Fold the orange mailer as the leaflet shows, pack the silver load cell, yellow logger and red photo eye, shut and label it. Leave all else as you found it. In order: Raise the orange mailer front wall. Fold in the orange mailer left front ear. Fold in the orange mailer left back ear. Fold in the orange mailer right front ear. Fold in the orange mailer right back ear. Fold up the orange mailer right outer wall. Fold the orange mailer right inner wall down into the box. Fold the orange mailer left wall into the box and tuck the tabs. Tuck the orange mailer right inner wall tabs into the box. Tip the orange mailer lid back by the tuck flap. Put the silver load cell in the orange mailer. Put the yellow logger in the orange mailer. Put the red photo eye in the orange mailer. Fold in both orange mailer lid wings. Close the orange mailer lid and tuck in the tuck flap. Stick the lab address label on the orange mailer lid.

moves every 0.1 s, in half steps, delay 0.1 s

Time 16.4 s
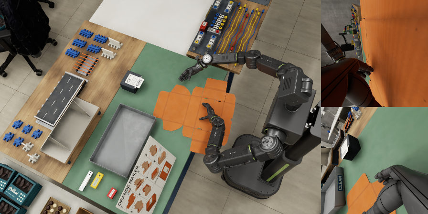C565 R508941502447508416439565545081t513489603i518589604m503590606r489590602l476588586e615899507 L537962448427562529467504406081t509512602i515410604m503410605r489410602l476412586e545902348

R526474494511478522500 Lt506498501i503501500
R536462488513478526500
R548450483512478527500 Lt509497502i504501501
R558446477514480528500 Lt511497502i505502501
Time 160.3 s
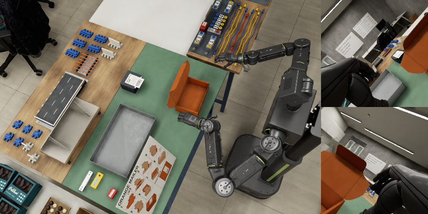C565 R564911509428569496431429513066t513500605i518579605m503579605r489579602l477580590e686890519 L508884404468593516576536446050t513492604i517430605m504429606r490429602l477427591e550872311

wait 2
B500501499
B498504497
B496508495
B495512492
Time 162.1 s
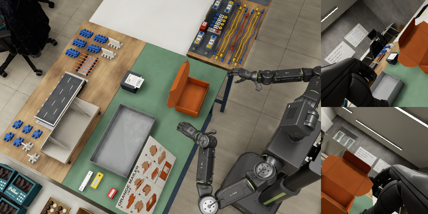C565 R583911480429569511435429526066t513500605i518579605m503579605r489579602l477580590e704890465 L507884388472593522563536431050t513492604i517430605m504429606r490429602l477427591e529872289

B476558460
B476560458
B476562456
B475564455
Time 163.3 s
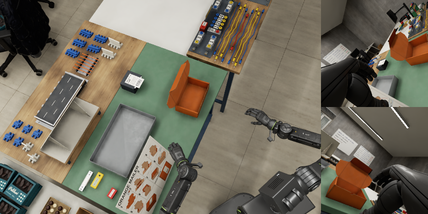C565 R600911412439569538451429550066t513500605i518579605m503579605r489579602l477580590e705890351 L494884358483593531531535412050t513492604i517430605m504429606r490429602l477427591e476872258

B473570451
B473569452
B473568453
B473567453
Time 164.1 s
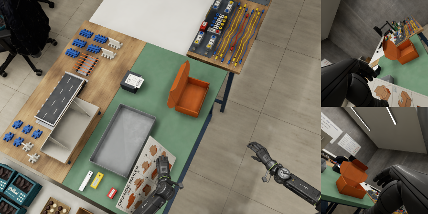C565 R596911363452569554467429562066t513500605i518579605m503579605r489579602l477580590e679890274 L478884341492593535505536407050t513492604i517430605m504429606r490429602l477427591e432872251

B477557460
B478555461
B479552463
B480549465
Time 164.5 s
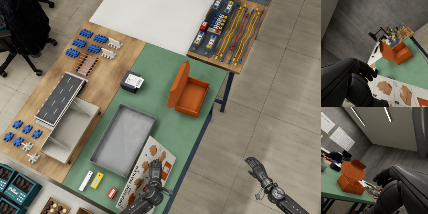C565 R589911343459569559475429566066t513500605i518579605m503579605r489579602l477580590e661890245 L470884336497593536493536407050t513492604i517430605m504429606r490429602l477427591e414872252

B481546468
B482543470
B483540472
B485536475
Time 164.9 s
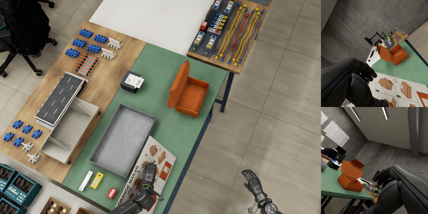C565 R583911327465569563481429568066t513500605i518579605m503579605r489579602l477580590e644890222 L463884332500593536484536408050t513492604i517430605m504429606r490429602l477427591e399872254

B487532478
B488528480
B489524482
B491520485
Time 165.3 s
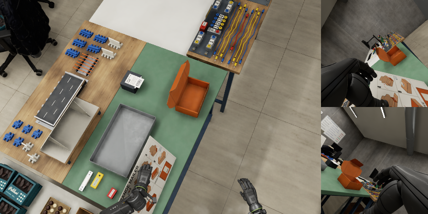C565 R577911316470569565486429569066t513500605i518579605m503579605r489579602l477580590e631890208 L458884330503593536478536409050t513492604i517430605m504429606r490429602l477427591e388872257

B493516489
B495512492
B497508494
B498504497
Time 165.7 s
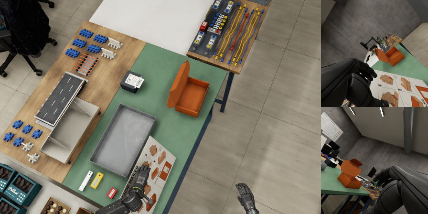C565 R573911311472569567489429569066t513500605i518579605m503579605r489579602l477580590e624890200 L455884329504593536474536410050t513492604i517430605m504429606r490429602l477427591e383872258

hold
hold
hold
hold
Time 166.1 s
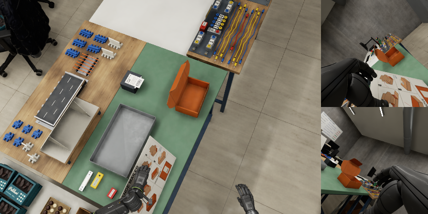C565 R573911310473569567489429569066t513500605i518579605m503579605r489579602l477580590e623890199 L455884329504593536474536410050t513492604i517430605m504429606r490429602l477427591e382872258

hold
L448500492501484494500
L399500485503468486500
L361500479505458482500
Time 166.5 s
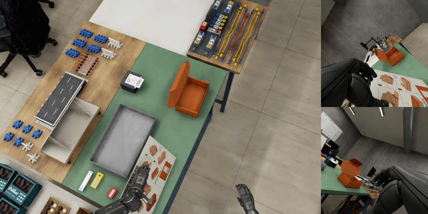C565 R573912310473569567489429570066t513500605i518579605m503579605r489579602l477580590e623890199 L454885329504593536476536410050t513492604i517430605m504429606r490429602l477427591e381872257

L351500475506454481500
L349500476505454482500
L352502478503454481500
L354502479503454481500
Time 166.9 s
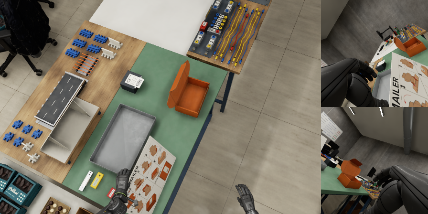C565 R573911310473569567489429569066t513500605i518579605m503579605r489579602l477580590e623890199 L429885325505591540505540408050t513492604i517430605m504429606r490429602l477427591e372865236

L354504479503452481500
L354514484502452483500e498468426
L356526492498452483500
L366548506493452487500
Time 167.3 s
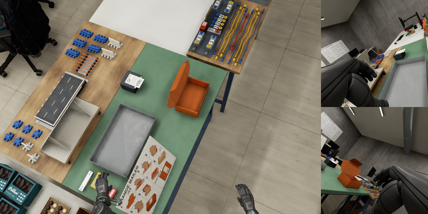C565 R573911310473569567489429569066t513500605i518579605m503579605r489579602l477580590e623890199 L403886322504590543535539415050t513492604i517430605m504429606r490429602l477427591e370856218

L376570518488454489500
L389588528482456490500
L397598534480458491500
L404602538477458492500
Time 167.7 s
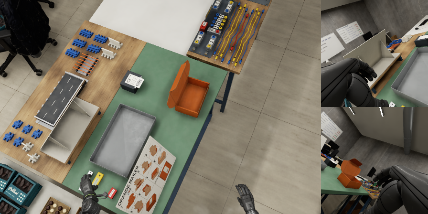C565 R573911310473569567489429569066t513500605i518579605m503579605r489579602l477580590e623890199 L380896324500592538560530426050t513492604i517430605m504429606r490429602l477427591e369856218

L405606539476460494500
L409608537476460494500
L414614535476462494500
L432624529477466496500
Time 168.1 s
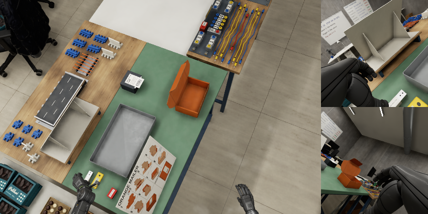C565 R573911310473569567489429569066t513500605i518579605m503579605r489579602l477580590e623890199 L362915331498597525578517440050t513492604i517430605m504429606r490429602l477427591e371864231

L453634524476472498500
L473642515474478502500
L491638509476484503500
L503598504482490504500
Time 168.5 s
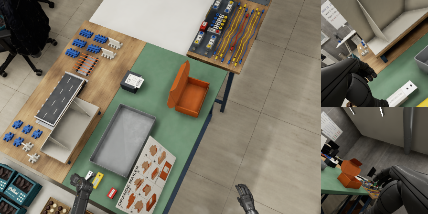C565 R573911310473569567489429570066t513500605i518579605m503579605r489579602l477580590e623890199 L351937335497599510588507453050t513492604i517430605m504429606r490429602l477427591e376876245

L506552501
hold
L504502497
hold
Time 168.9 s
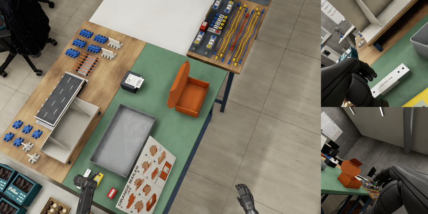C565 R573911310473569567489429570066t513500605i518579605m503579605r489579602l477580590e623890199 L351950335495600502590505457050t513492604i517430605m504429606r490429602l477427591e380883252

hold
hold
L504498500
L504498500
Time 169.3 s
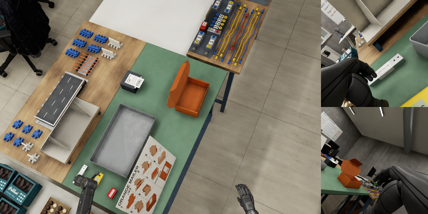C565 R573911310473569567489429569066t513500605i518579605m503579605r489579602l477580590e623890199 L351950335495600502590505457050t513492604i517430605m504429606r490429602l477427591e381883252

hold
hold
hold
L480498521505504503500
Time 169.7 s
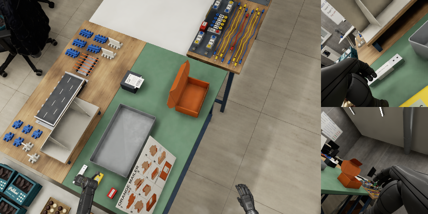C565 R573911310473569567489429569066t513500605i518579605m503579605r489579602l477580590e623890199 L352950335495600502590505457050t513492604i517430605m504429606r490429602l477427591e381883252

L456500542508508507500
L440500559511510508500
L440500559511510508500
L458498539510506508500
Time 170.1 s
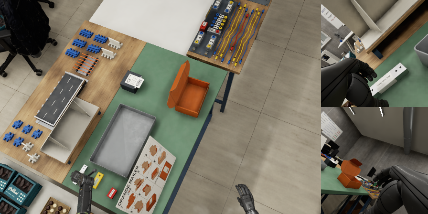C565 R573911310473569567489429569066t513500605i518579605m503579605r489579602l477580590e623890199 L344951343492600506588510453050t513492604i517430605m504429606r490429602l477427591e385885257

hold
L494496503
hold
hold
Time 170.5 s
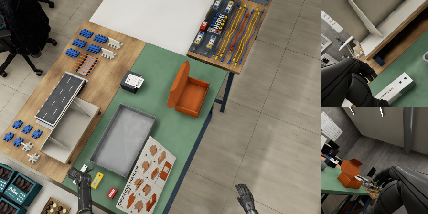C565 R573911310473569567489429569066t513500605i518579605m503579605r489579602l477580590e623890199 L340950347490599510587513452050t513492604i517430605m504430606r490429602l477427591e389887263

hold
L501522498t500497500i500503500m500503500r500503500l500504500
L502546496t500495500i500505500m500505500r500505500l500506500
L500556496500498500500t500495500i500505500m500505500r500505500l500506500
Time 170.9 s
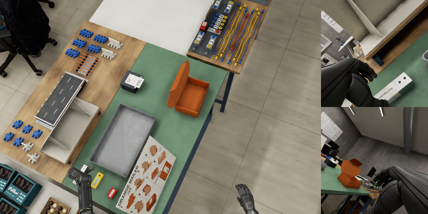C565 R573911310473569567489429569066t513500605i518579605m503579605r489579602l477580590e623890199 L340953347490599510587513452047t513491604i517431605m504431606r490430602l477430592e390888264

L502546496t500495500i500505500m500505500r500505500l500506500
L502528496t500496500i500505500m500505500r500505500l500506500
Lt500496500i500505500m500506500r500505500l500505500
Lt500496500i500505500m500506500r500504500l500505500
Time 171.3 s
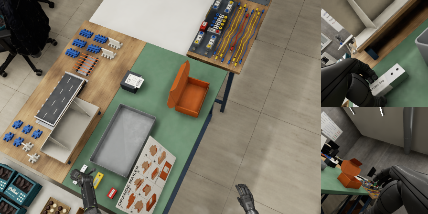C565 R573911310473569567489429570066t513500605i518579605m503579605r489579602l477580590e623890199 L340960347490599510587513453035t513485604i517438605m504438606r490437602l477438592e397893268

Lt500496500i500505500m500506500r500504500l500505500
Lt500496500i500505500m500506500r500504500l500505500
Lt500496500i500505500m500506500r500504500l500505500
Lt499500500i500501500m500501499r500504500l500505500
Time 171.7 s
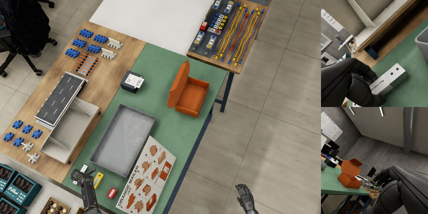C565 R573911310473569567489429569066t513500605i518579605m503579605r489579602l477580590e623890199 L340960347490599510587513453026t513482605i517443605m504444606r490442602l477443592e398893269

Lt500494499i500502500m500502499r500507500
Lt501487497i500505498m500503498
Lt501483496i500507498m500504498r500501500
Lr500502499
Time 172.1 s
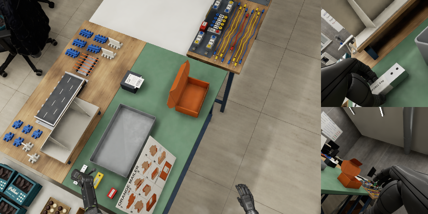C565 R573911310473569567489429569066t513500605i518579605m503579605r489579602l477580590e623890199 L340960347490599510587513453024t513481604i517444605m504445605r490446602l477448592e398893269

Lt500484496i500508498m500505499l500501500
L500496496
hold
hold
hold
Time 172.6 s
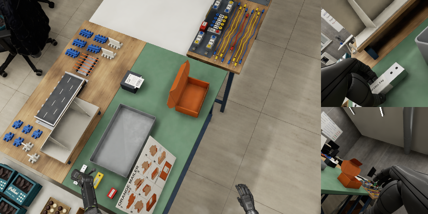C565 R573911310473569567489429569066t513500605i518579605m503579605r489579602l477580590e623890199 L340960347490599510587513453023t514480604i517444605m503445606r490445602l477449592e398893269

hold
L501480498
L501456498
L500414496504502500500e429450454
L501378494507504499500
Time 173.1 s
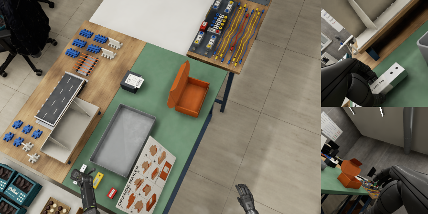C565 R573911310473569567489429570066t513500605i518579605m503579605r489579602l477580590e623890199 L340958347490599510587513453023t514481604i517444605m503445606r490445602l477449592e395891267

L508356489514510499500
L519350486521514500500
L543358476522522501500
L568370467522528501500
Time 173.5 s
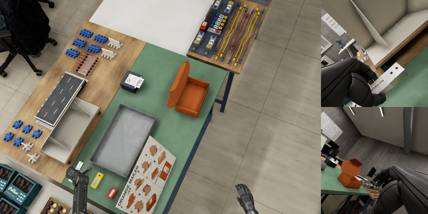C565 R573911310473569567489429569066t513500605i518579605m503579605r489579602l477580590e623890199 L341936346490598517585517450023t514481604i517444605m503445606r490445602l477449592e381880254

L590386456520532504500
L605398450519536506500
L613406448518536505500t499485496
L617408450516536504500
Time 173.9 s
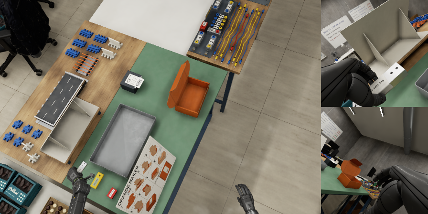C565 R573911310473569567489429569066t513500605i518579605m503579605r489579602l477580590e623890199 L354915340491595531574527439023t514481604i517444605m503445606r490445602l477449592e372868237

L617408450515536506500
L617410450517536507500
L618412451516538509500
L621418455514540508500e499478456
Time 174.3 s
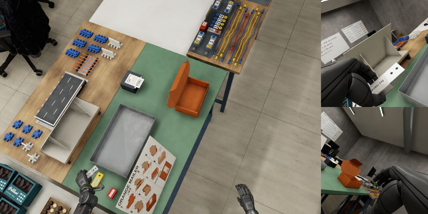C565 R573911310473569567489429569066t513500605i518579605m503579605r489579602l477580590e623890199 L375899332495591542559536428023t513481604i517444605m503445606r490445602l477449592e370860224

L629430464510542510500
L638444473507546513500
L645462486500548516500
L651476496498550520500
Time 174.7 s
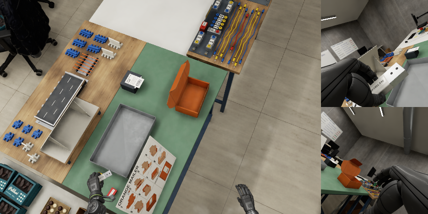C565 R573911310473569567489429569066t513500605i518579605m503579605r489579602l477580590e623890199 L397887326500587548537545419023t513481604i517445605m503445606r490445602l477449592e369857219

L652486501496552520500
L653490504495552522500
L653490504495552522500
L653490504495552522500
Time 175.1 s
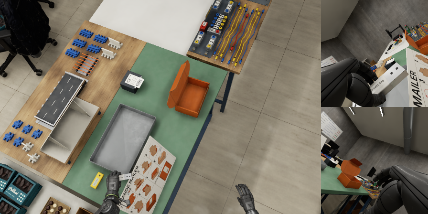C565 R573911310473569567489429570066t513500605i518579605m503579605r489579602l477580590e623890199 L423884326503589546506545411023t513481604i517445605m503445606r490445602l477449592e370862230

L654490502496552520500
L643490501496550520500e556534615
L600492500497534514500e541518579
L551494498
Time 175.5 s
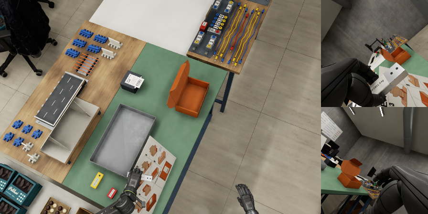C565 R573911310473569567489429570066t513500605i518579605m503579605r489579602l477580590e623890199 L450883327504591541472541413023t513481604i517445605m503445606r490445602l477449592e378871251

hold
hold
hold
hold
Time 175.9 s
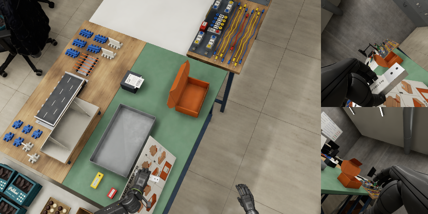C565 R573911310473569567489429569066t513500605i518579605m503579605r489579602l477580590e623890199 L456882327504591540464539415023t513481604i517445605m503445606r490445602l477449592e381871256

hold
L498500499t498484496
hold
hold
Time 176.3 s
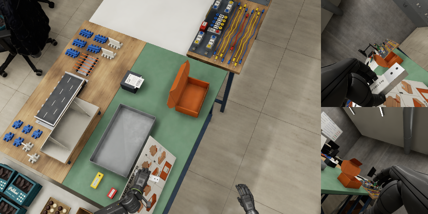C565 R573912310473569567489429570066t513500605i518579605m503579605r489579602l477580590e623890199 L456882327505591540465539415023t513481604i517445605m503445606r490445602l477449592e381871256

hold
hold
B501499500
B504496501
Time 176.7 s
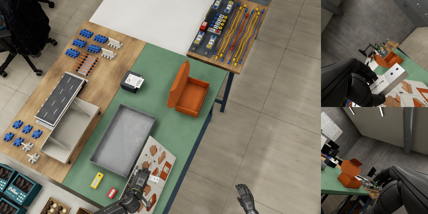C565 R573911310473569567489429569066t513500605i518579605m503579605r489579602l477580590e623890199 L456883327505591540465539415023t512481604i517445605m503445606r490445602l477449592e380871256

B509493503
B514489505
B519484506
B523480508
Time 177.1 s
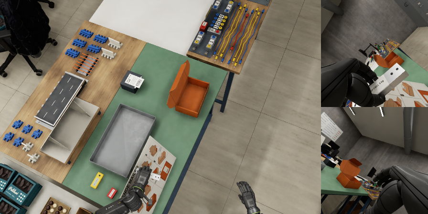C565 R576911315472569566488429569066t513500605i518579605m503579605r489579602l477580590e626890203 L458883331504591540466539415023t512481604i517445605m503445606r490445602l477449592e383871258

B527477509
B532474510
Lt500484496i500507498r501503499 B536471512
B539468513
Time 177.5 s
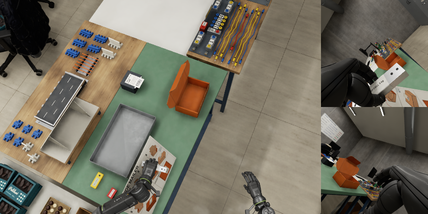C565 R584911328470569566486429569066t513500605i518579605m503579605r489579602l477580590e636890217 L466883341503591540468539414023t512481604i517445605m503445606r490445602l477449592e393871266

B542465514
B546463515
B549461516
B551458517
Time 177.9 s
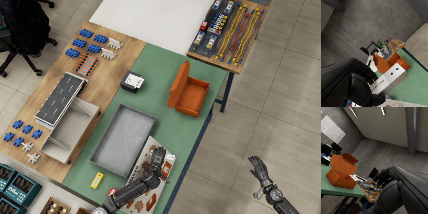C565 R596911350467569564483429568066t513500605i518579605m503579605r489579602l477580590e652890240 L477883357501591540472539412023t513481604i517445605m503445606r490445602l477449592e406871278

B552456517
B554456518
B556455518
B557454519
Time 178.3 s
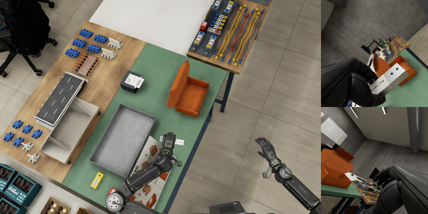C565 R609911376464569562480429567066t513500605i518579605m503579605r489579602l477580590e670890269 L490883377499591540476539411023t513481604i517445605m503445606r490445602l477449592e423871294

B557453519
B557454519
B557454518
B556455518
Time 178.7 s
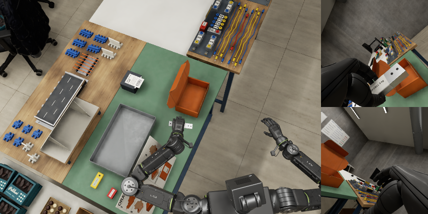C565 R620912405460569560476429566066t513500605i518579605m503579605r489579602l477580590e688890301 L502883399497591540482539410023t513481604i517445605m503445606r490445602l477449592e440871312

B554456518
Lt501484496m500504499r500503499 B552457517
B551458517
B549460516
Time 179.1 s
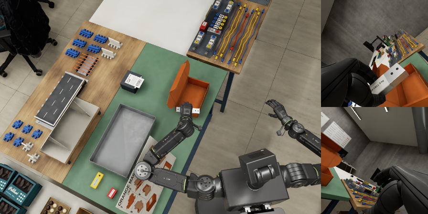C565 R630912433457569558473429565066t513500605i518579605m503579605r489579602l477580590e703890333 L512883421495591540486539409024t513481604i517445605m503445606r490445602l477449592e455871331

B546463515
B542465514
B539468513
B535471512
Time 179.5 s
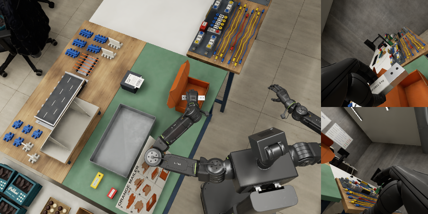C565 R637912457454569556470429564066t513500605i518579605m503579605r489579602l477580590e715890361 L520883439493592540491539408024t513481604i517445605m503445606r490445602l477449592e467871347

B531474510
L497498496 B527477509
B523481508
B519485506
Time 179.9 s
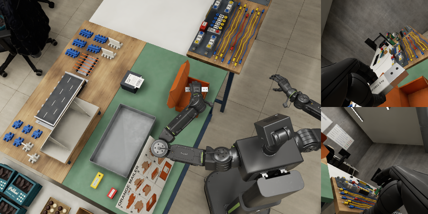C565 R641912473453569554468429563066t513500605i518579605m503579605r489579602l477580590e723890381 L525883452491591539493539408024t513481605i517445605m503445606r490445602l477449592e475871359

B514488504
B509492503
B504496502
hold
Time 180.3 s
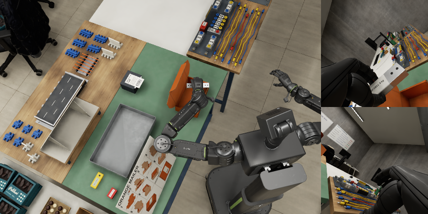C565 R643912479452569554467429562066t513500605i518579605m503579605r489579602l477580590e726890390 L527883457491592539494539408024t513481604i517445605m503445606r490445602l477449592e478871364

hold
hold
hold
hold
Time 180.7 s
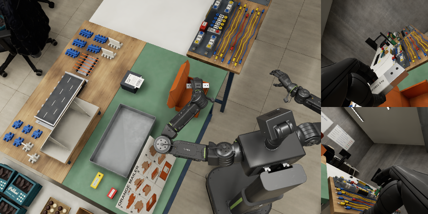C565 R643911479452569554467429562066t513500605i518579605m503579605r489579602l477580590e726890390 L526883456491591540495539408024t513481604i517445605m503445606r490445602l477449592e479871364

hold
hold
hold
hold
